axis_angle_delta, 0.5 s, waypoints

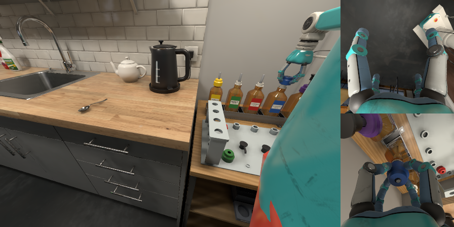R 120 -859 236, 3 -1 -100, 72 69 1, 37, tips 0 -23 123, 25 0 122, 0 27 123, -25 0 122. L 507 315 291, 0 0 -100, 0 -100 0, 126, tips 0 73 123, 73 0 123, 0 -73 123, -73 0 123. Base. Head -47 33. Camera 137 -65 415, 57 -61 -54, -73 -68 0

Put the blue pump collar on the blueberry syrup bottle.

right position: 0.1 -0.2 -2.5; gripper: 2.3; thumb: 0.0 0.1 -0.1; index: -0.2 0.0 -0.1; middle: 0.0 -0.3 -0.1; ring: 0.2 0.0 -0.1
left position: -0.1 0.0 0.0
base: 0.1 0.0 0.0
